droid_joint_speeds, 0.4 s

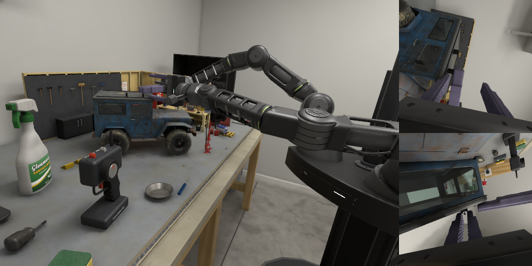R joints 40 36 -6 72 89 68 -123, 681 -494 271, 90 43 -5, -44 90 0, 11. L joints -23 100 83 40 21 -12 147, 649 -465 291, 58 -82 0, -1 -1 100, 71. Torso joints 575. Camera 802 453 409, -36 -88 -31, -93 35 8

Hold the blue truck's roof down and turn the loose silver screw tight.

[-0.09, 0.15, 0.03, -0.21, 0.00, -0.12, 0.08, 0.90, 0.00, 0.00, 0.00, 0.00, 0.00, 0.00, 0.00, 0.32, 0.000]
